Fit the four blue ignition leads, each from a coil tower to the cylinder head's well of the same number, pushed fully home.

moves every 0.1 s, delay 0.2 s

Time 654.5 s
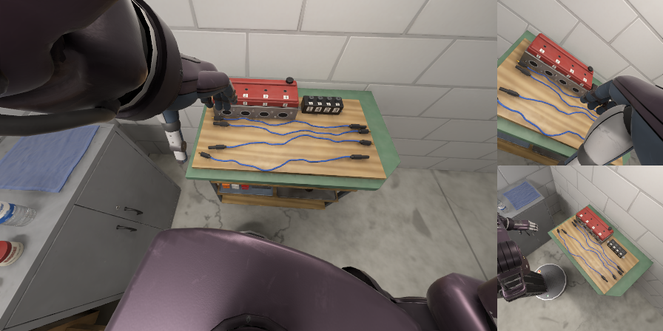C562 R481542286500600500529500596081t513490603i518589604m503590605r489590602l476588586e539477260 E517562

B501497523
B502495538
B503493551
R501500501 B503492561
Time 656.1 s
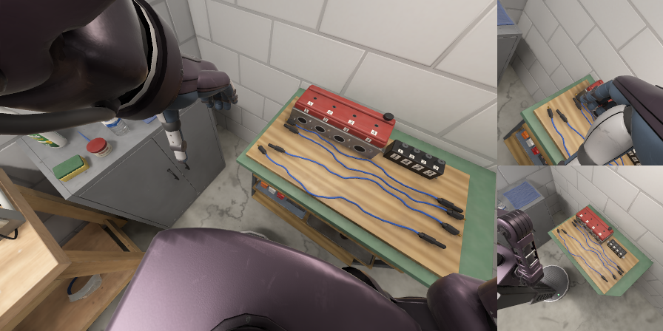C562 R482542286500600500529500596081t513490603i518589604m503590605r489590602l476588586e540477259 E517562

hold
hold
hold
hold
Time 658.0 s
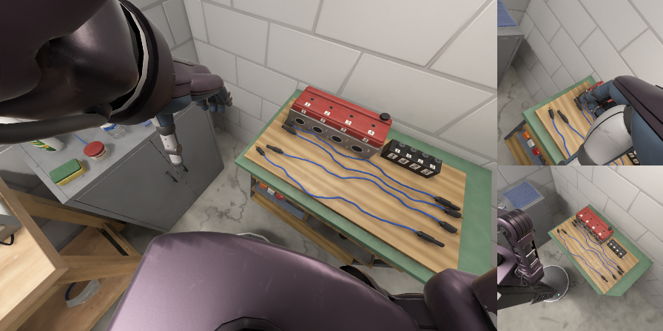C561 R480542286500600500526500597081t513490603i518589604m503590605r489586603l476587586e539477261 E515561

Rr502476461l504464460
Rr501495479l502487468
Rr500500491l500500486
Rr500500495l501500496
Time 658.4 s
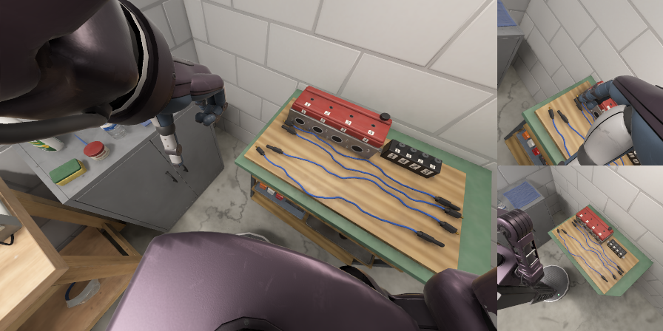C561 R480542286500600500526500597081t513490603i520589604m505590605r491533562l482531560e539477261 E515561

Rr500500498
R497502499497501504500r500500498
R492505498493503509500l500500499
R487508496488506516500
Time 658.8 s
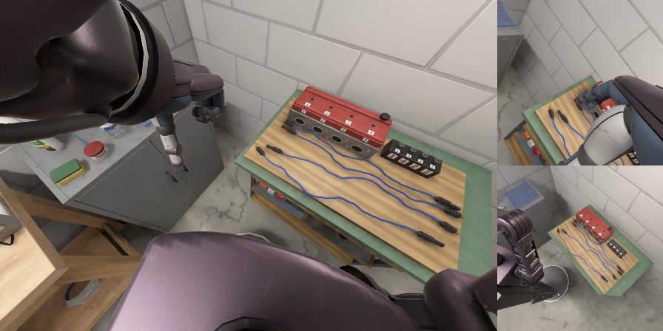C561 R480542285498600499526501596081t513489603i520589604m505590605r492533556l483532552e539477261 E515561

R482509494483510523500e513510517
R476507493477514529500l500501499e517514520
R471503492471519535500e521520526
R467497494465524539500e525527531
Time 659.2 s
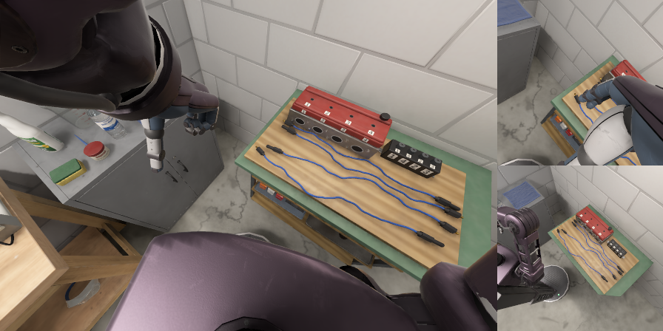C561 R474545283475595483533525591081t513489603i520589604m505590605r491533555l482532551e542480266 E515561

R466488499459529542500e528532533
R467478508451535543500
R471469521443540544500
R480464539436544544500
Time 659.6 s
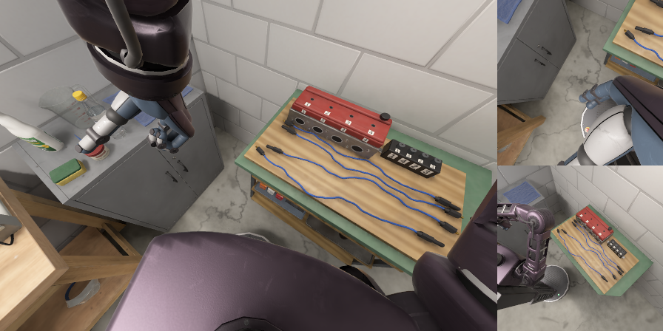C561 R459541280423552463529581551081t513489603i520589604m505590605r491533555l482533550e551489277 E515561

R492466560429547544500
R508476580423548543500
R526494596419548542500
R543519606416549542500
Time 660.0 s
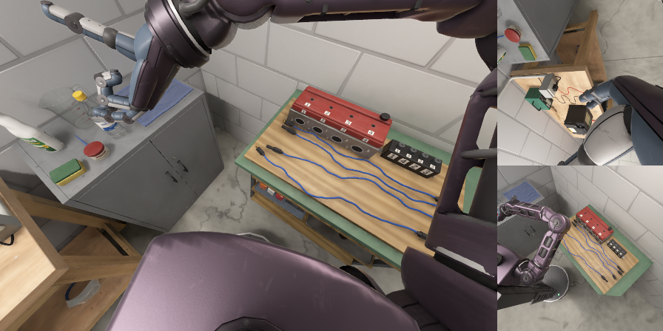C561 R452525304405474520468582452081t513489603i520589604m505590605r491533555l482533550e566516292 E515561

R559546606415548543500e527575502
R570565596416547546500e524576495
R576570579422544550500e521567489
R575568559431541551500e515558486
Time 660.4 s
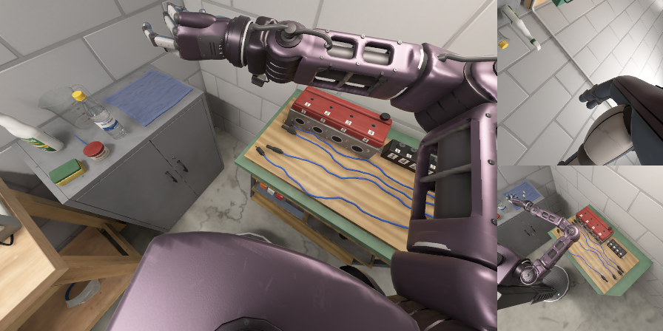C561 R471536342449495586414490449081t513489603i520589604m505590605r491533555l482533550e574537294 E515561

R570563542443539551500e511552484
R567563529451538550500e509546482
R564564519458538547500e508540481
R560562509464536542500e507535481
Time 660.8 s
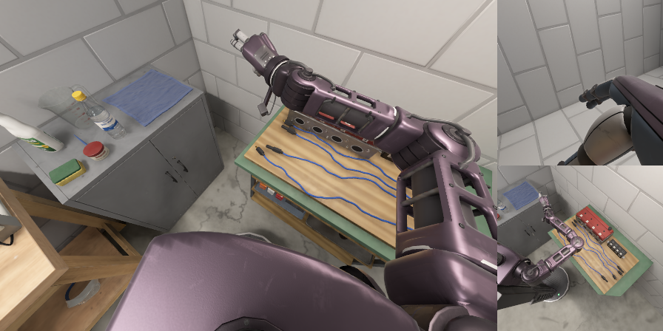C561 R501564365480556581445426538081t513489603i520589604m505590605r491533555l482533550e581561289 E515561

R555559501469535537500e506531481
R548554496475533532500e505526482
R541548492480530526500e504521484
R532539490484525520500e503517487
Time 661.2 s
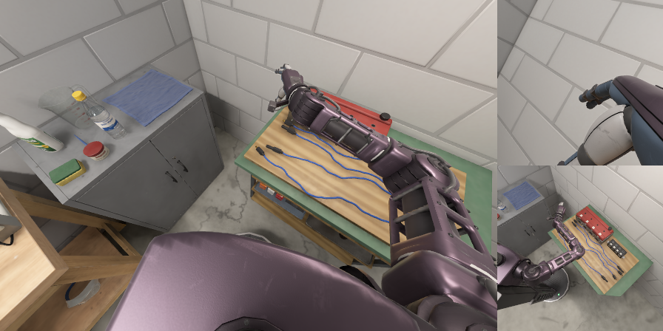C561 R527592368474579556522449583081t513489603i520589604m505590605r491533555l482533550e584578279 E515561

R525530490488519515500e502513489
R516520492492513510500e501509493
R509511495496508505500e500504496
hold
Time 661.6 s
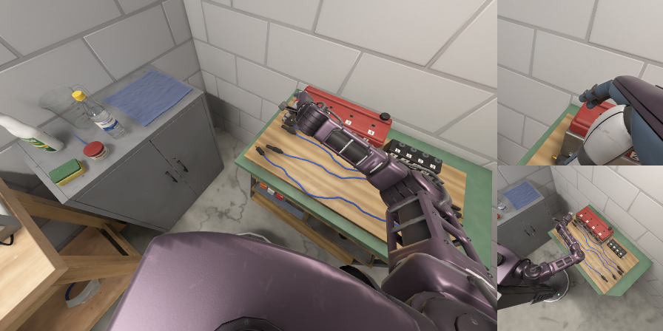C561 R538605364470582549554472579081t513489603i520589604m505590605r491533555l482533550e585583275 E515561

hold
hold
hold
hold
R497499499
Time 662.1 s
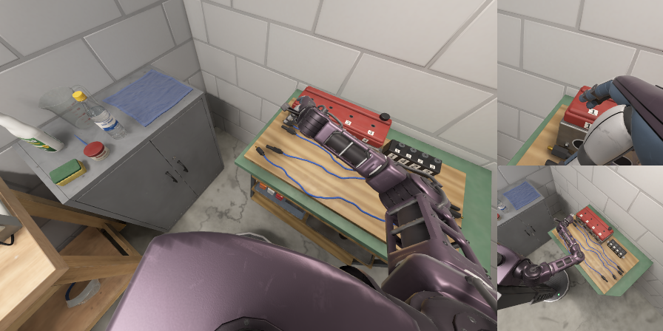C561 R539607364470582549557474578081t513489603i520589604m505590605r491533555l482533550e585584274 E515561

hold
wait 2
R499501500t500508501i500490501m500492500
R500503501t500512501i500485501m500488500
R501507503t500512501i500487501m500488500
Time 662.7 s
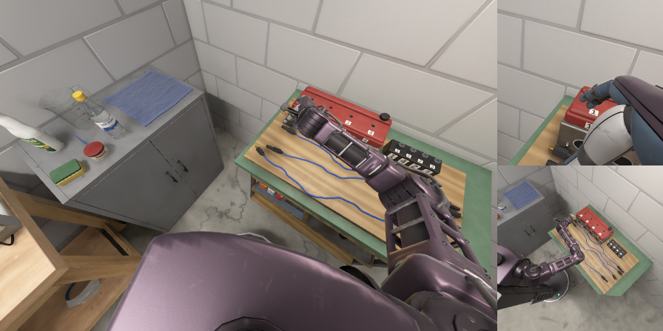C561 R538607363470582549557474578081t513490603i520589604m505589605r491533555l482533550e585584275 E515561

R502511504t500512500i500489500m500488500
R504516506t500512500i500489500m500488500
R505519507t500513500i500490500m500488500
R505521508t500507500i500497500
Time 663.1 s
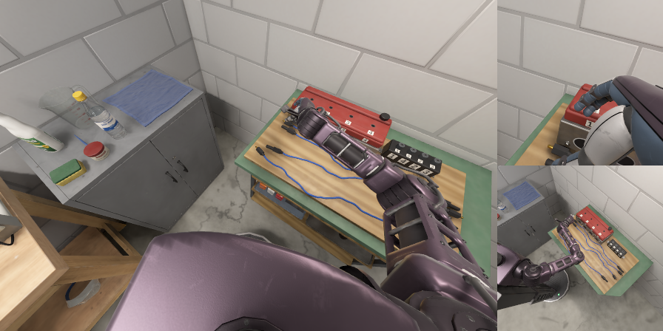C561 R539610365470582549557474578055t513505605i520571606m505574605r491533555l482533550e584585274 E515561

R505521508t500509499i500496499m500496499l500500499
R506521508t500502500i500496500m500496500l500500499
R506521508t500503500i500496500l501500500
R505520508500500500500t501510498i500494499m500494499r500500499l500500499e495503503
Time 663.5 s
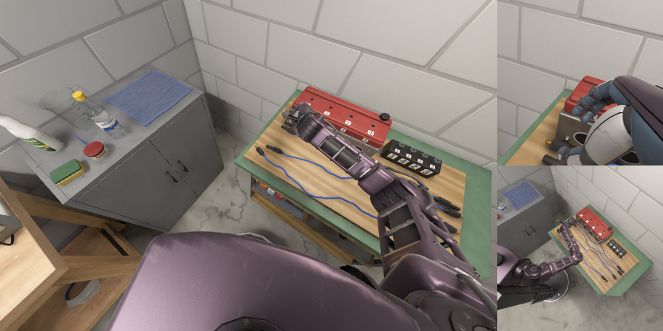C561 R542619368470582549557474578035t513516604i520564605m505564605r491533555l482533550e582588274 E515561

R506520509t500501500i500499500m500499500r500501500l500500501
R506520509
R506520509r500500501l500500501
R506520509i500501500
